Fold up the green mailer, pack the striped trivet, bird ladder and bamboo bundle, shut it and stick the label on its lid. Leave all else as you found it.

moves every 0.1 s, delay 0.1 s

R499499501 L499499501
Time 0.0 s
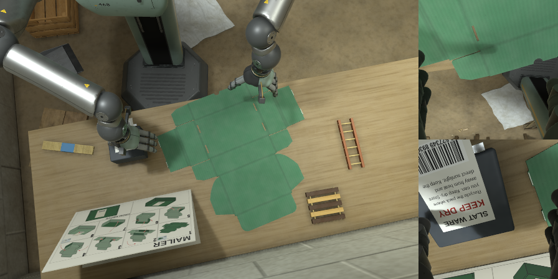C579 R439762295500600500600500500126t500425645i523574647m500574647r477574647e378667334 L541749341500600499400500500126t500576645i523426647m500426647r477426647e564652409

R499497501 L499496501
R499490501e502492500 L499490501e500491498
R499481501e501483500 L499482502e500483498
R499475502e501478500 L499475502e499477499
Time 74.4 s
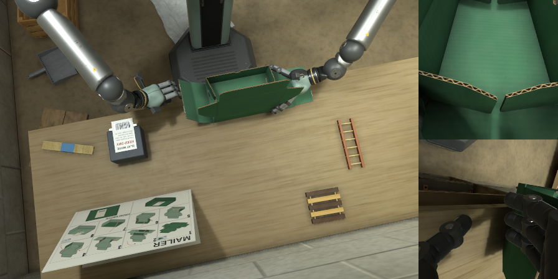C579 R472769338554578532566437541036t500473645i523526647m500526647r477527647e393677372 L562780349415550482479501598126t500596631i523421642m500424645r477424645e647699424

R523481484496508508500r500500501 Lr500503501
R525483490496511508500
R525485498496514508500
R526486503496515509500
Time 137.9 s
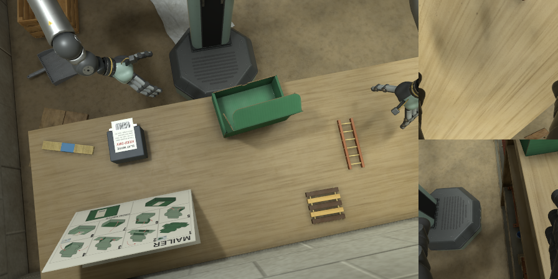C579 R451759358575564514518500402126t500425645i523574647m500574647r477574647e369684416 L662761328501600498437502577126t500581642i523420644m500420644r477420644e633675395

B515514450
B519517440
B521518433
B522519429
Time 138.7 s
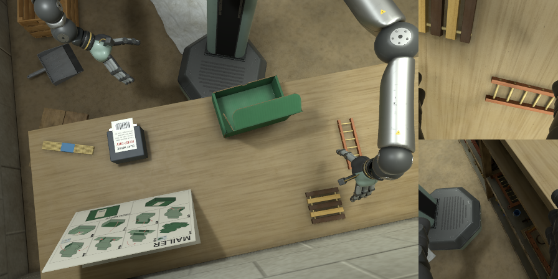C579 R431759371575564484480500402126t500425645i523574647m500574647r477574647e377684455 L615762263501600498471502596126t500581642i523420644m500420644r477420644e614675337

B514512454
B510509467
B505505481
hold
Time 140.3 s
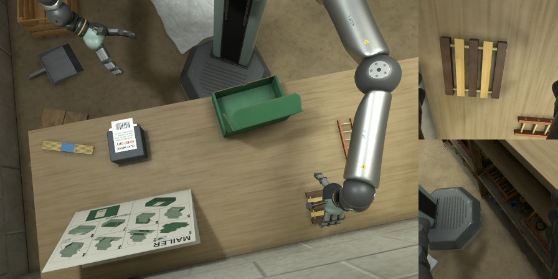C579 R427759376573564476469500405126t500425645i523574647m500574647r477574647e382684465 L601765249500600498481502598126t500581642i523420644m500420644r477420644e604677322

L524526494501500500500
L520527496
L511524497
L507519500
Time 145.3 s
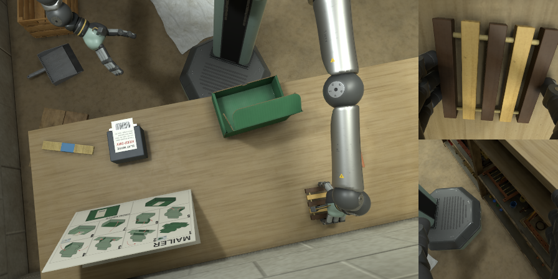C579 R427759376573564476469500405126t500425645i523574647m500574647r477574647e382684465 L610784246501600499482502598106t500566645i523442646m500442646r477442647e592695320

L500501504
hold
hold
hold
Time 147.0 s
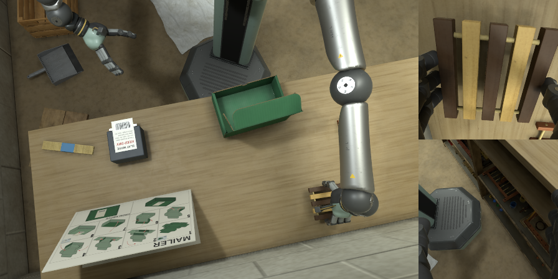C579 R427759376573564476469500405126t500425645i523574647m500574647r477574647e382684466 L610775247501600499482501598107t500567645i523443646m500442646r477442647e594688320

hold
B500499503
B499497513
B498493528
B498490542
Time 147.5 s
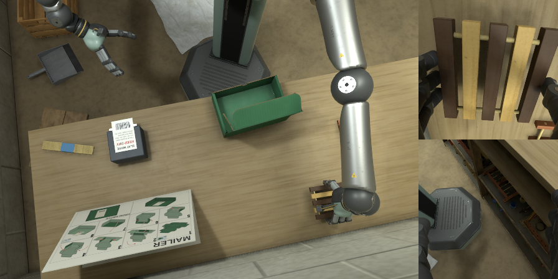C579 R428759374574564478472500404126t500425645i523574647m500574647r477574647e380684460 L614775249501600499479501598107t500567645i523443646m500442646r477442647e598688324

B498487553
B497484563
B496483570
B496483573
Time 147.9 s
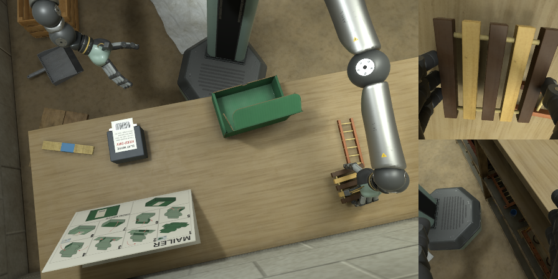C579 R435759360576564491489500401126t500425645i523574647m500574647r477574647e373684436 L640775270501600499463501593107t500567645i523443646m500442646r477442647e612688341

B497482573
B497483568
B497485561
B498487553
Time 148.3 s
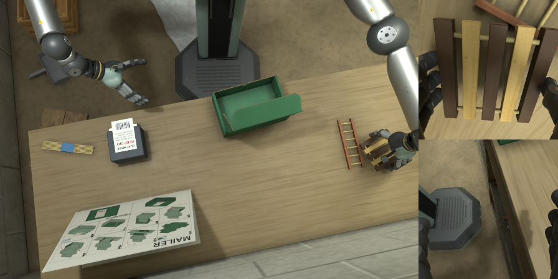C579 R447759346576564508510500400126t500425645i523574647m500574647r477574647e371684408 L666775301501600499444501583107t500567645i523443646m500442646r477442647e624688364

B498490542
B498494528
B499497513
hold
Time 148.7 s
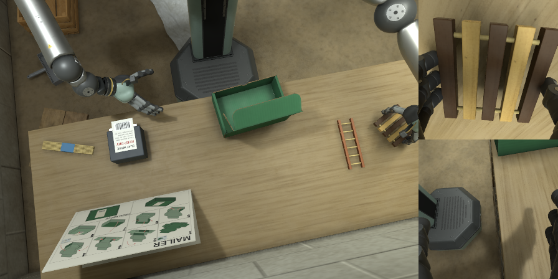C579 R455759340575564516521500402126t500425645i523574647m500574647r477574647e372684395 L678775319501600499435501576107t500567645i523443646m500442646r477442647e628688375

hold
L490490496496504504500e514485512
L480480491492508507500
L467472492490515509500
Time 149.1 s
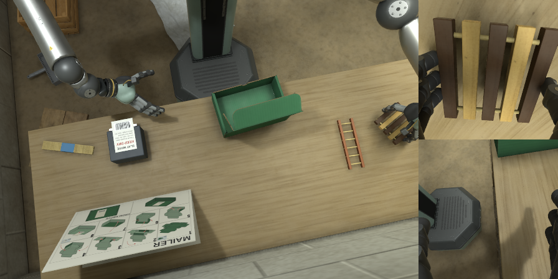C579 R455760339575564516521500402126t500425645i523574647m500574647r477574647e371684395 L675772317497600496438502579107t500567645i523443646m500442646r477442647e634682381

L455471497491521509500
L449477509497526505500
L447486521504529500500e509480515
L448492527507529497500e503477509
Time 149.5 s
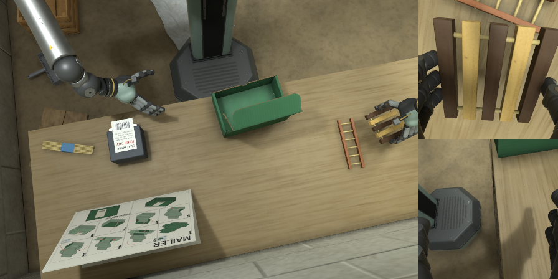C579 R455759340575564516521500402126t500425645i523574647m500574647r477574647e371684395 L656762317486599491467504594107t500567645i523443646m500442646r477442647e644674393

L448493529507529496500t500479502r500512501
L449494529507529496500e496482499
L449493529507529497500e491480493
L449493529508529496500e488480490
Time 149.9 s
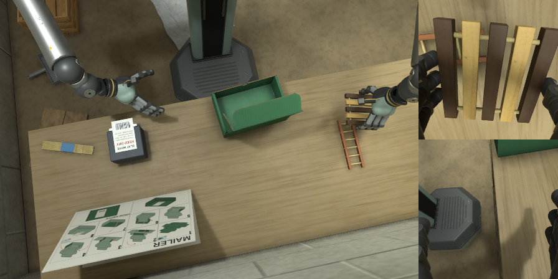C579 R455759340575564516521500402126t500425645i523574647m500574647r477574647e371684395 L630759330493599507516494599107t500567645i523443646m500442646r477442647e643665395

L448493529508529496500e483478485
L448493528507529496500e480479482
L448493528507529496500e476478480
L448493529507529496500e469476477
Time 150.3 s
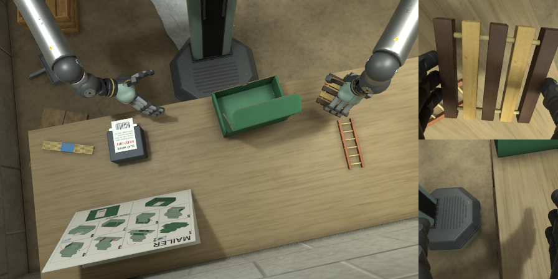C579 R455759340575564516521500402126t500425645i523574647m500574647r477574647e371684395 L611757341504598517551484584107t500567644i523443646m500442646r477442647e635655388

L449493529507529496500e465477475
L449493529508529496500e457475474
L448492529508529497500e453477474
L449493529507529496500e450483475
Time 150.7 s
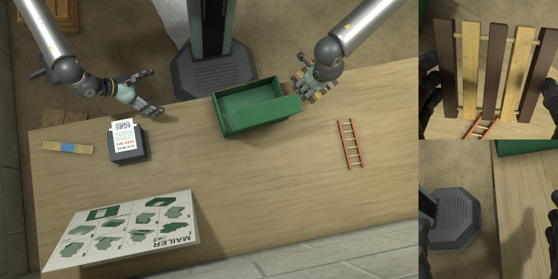C579 R455760340575564516521500402126t500425645i523574647m500574647r477574647e371684395 L588754353519596522580472553107t500567644i523443646m500442646r477442647e618645378

L448493527506528497500e443480479
L449495518503522500500e448482485
L451497506499515504500e463493489
L455501491495506510500
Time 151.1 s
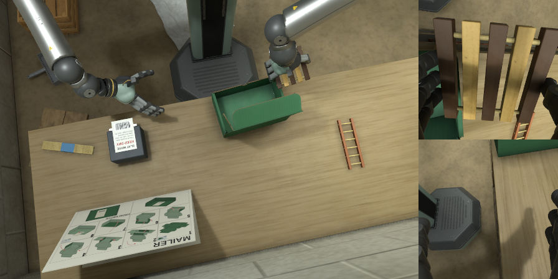C579 R454759340575564516521500402126t500425645i523574647m500574647r477574647e371684395 L565751361530594518593467518107t500567644i523443646m500442646r477442647e597638370

L460504478492498514500e504514493
L462505473491494515500
L463505473491493515500
L469503478492494513500
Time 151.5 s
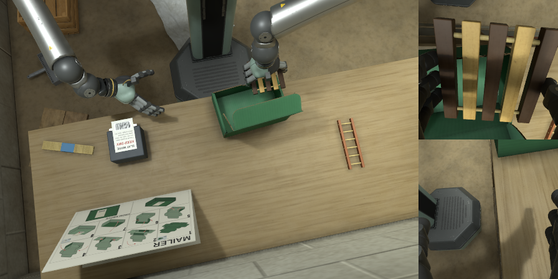C579 R455759340575564516521500402126t500425645i523574647m500574647r477574647e372684395 L547753351512599508597487522107t500567644i523443646m500442646r477442647e598644367

L477502484493496510500
L488501492
hold
hold
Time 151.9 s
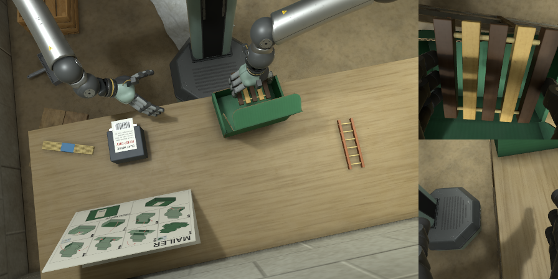C579 R455760340575564516521500402126t500425645i523574647m500574647r477574647e371684395 L538755345500600500596499527107t500567644i523443646m500442646r477442647e599647366

L501499501
L501500500
L503504495
L505511488
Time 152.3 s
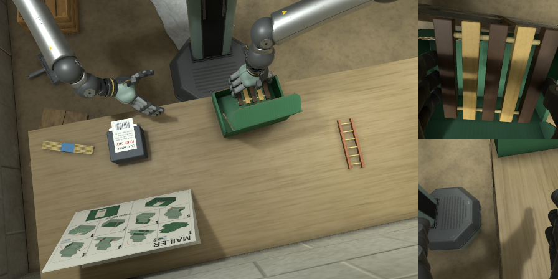C579 R455759340575564516521500402126t500425645i523574647m500574647r477574647e371684395 L538755345500600500596500527107t500567644i523443646m500442646r477442647e600647366

L506517482e496511494
L506522480e494515492
L505524484e495516492
L504525491e496517492
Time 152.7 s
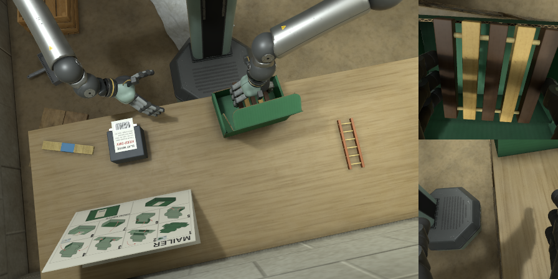C579 R455760340575564516521500402126t500425645i523574647m500574647r477574647e371684395 L540763336500600501596499527107t500567644i523443646m500442646r477442647e598653363

L502523497e496516493
L501523500e497515494
L501524500e496516494
L501523500e497515495
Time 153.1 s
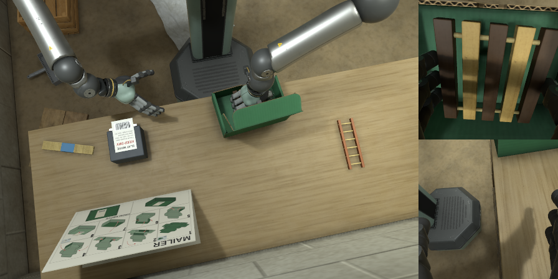C579 R455760340575564516521500402126t500425645i523574647m500574647r477574647e371684395 L541774335500600501596500527107t500567644i523443646m500442646r477442647e596660360

L501518500
L501514501
L500506501
hold
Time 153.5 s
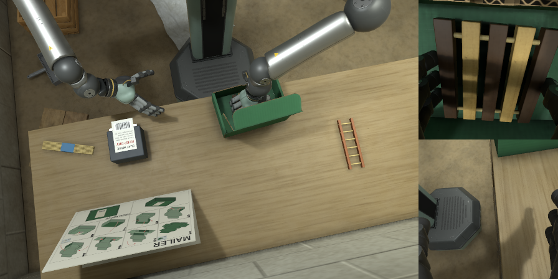C579 R455760340575564516521500402126t500425645i523574647m500574647r477574647e371685395 L541782334500600500596499527107t500567644i523443646m500442646r477442647e595665359

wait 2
L501499501
hold
L502499501
L503499500
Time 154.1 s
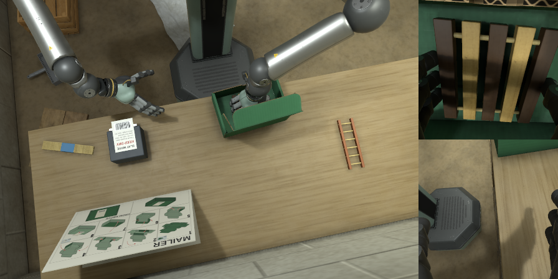C579 R455760340575564516521500402126t500425645i523574647m500574647r477574647e371685395 L541782334500600500596500527107t500567644i523443646m500442646r477442647e595665359

hold
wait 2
L500500501
L500502502
L501503502
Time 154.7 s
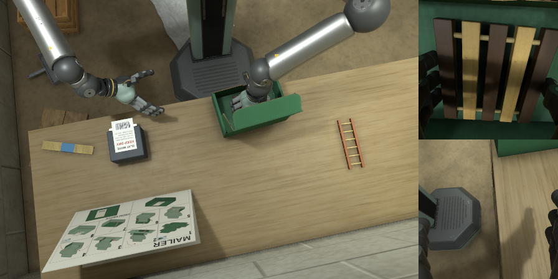C579 R455759340575564516521500402126t500425645i523574647m500574647r477574647e371685395 L541782334500600500596500527107t500567644i523443646m500442646r477442647e595665359

L501504501
L501504501
L501499501
hold
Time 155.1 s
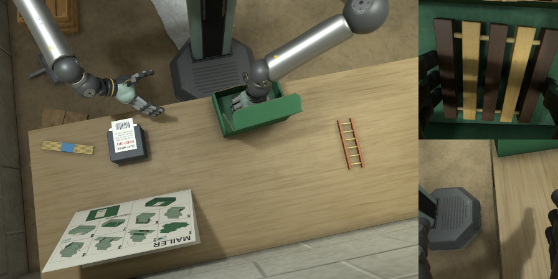C579 R455759340575564516521500402126t500425645i523574647m500574647r477574647e371685395 L541784334500600500596500527107t500567644i523443646m500443646r477443646e596666359

hold
hold
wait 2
Lt500481503m500510501r500511501
Lt500491502i500505501m500505501r500505501
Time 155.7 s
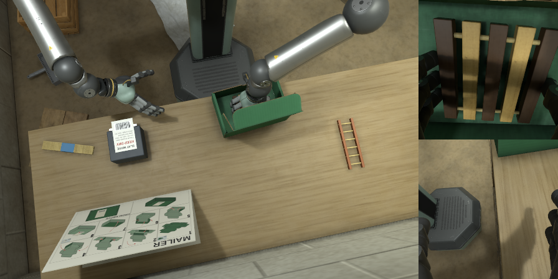C579 R455759340575564516521500402126t500425645i523574647m500574647r477574647e371685395 L542783334500600500596500527109t500569644i523442646m500442647r477441647e595666359

Lt500501500i500499500m500500501r500500501
Lm500499500r500499500
Li500499500
Lt500501500i500499500m500499500r500499500
Li500498500m500498500r500498500
Lt500504500i500495500m500494500r500494500
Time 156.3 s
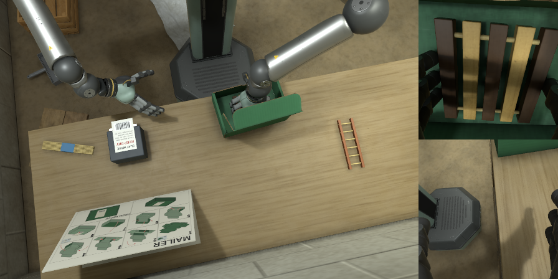C579 R455759340575564516521500402126t500425645i523574647m500574647r477574647e371685395 L542783334500600500596500527112t500570644i523441646m500440647r477440647e595666359

Lt500505500i500490500m500491500r500490500
Lt500505501m500491500r500491500
Li500491500m500493500r500493500
Lt500502501i500494500m500494500r500495500
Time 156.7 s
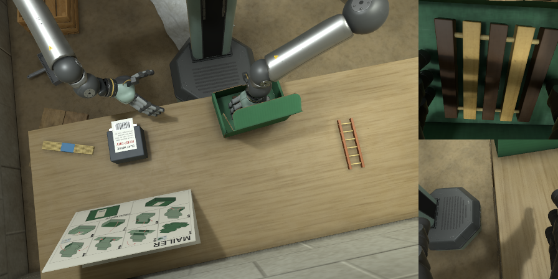C579 R455759340575564516521500402126t500425645i523574647m500574647r477574647e371685395 L542783334500600500596500527126t500576644i523430646m500430647r477429647e595666359

hold
Lt500499500
Lt500499500
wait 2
L501495502
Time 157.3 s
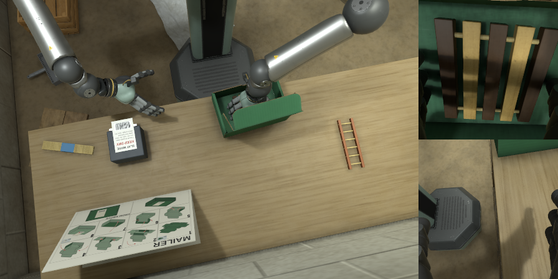C579 R455760340575564516521500402126t500425645i523574647m500574647r477574647e371685395 L542783334500600500596500527126t500575645i523426646m500426647r477426646e595666359

L501488502
L501479502
L501472502500499501500
L501468502
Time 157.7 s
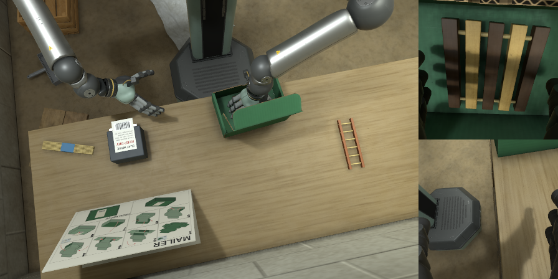C579 R455760340575564516521500402126t500425645i523574647m500574647r477574647e371685395 L542774334500600500596500528126t500575645i523426646m500426647r477426646e597661361

L501468502
L501471502e501480507
L500477502
L500486502
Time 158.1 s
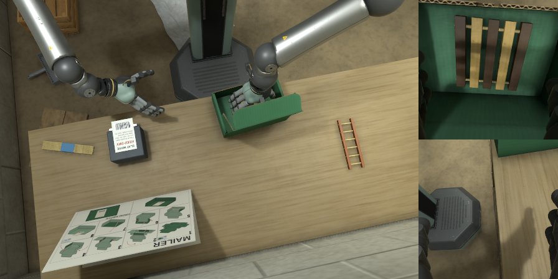C579 R455759340575564516521500402126t500425645i523574647m500574647r477574647e371685395 L542763335500600500596500528126t500575645i523426646m500426647r477426646e599653364

L501494501
hold
hold
L500498503t500499500i500501500r500501500
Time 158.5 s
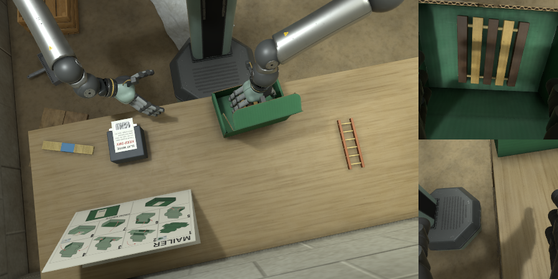C579 R455760340575564516521500402126t500425645i523574647m500574647r477574647e371685395 L542762335500600500596500528126t500575645i523426646m500426647r477426646e599652364

L498493512t500496500i500504500m500504500r500504500
L497486523t500493500i500508500m500508500r500507500
L505481532t500491500i500510500m500510500r500509500
L519480535t500489500i500510500m500510500r500510500
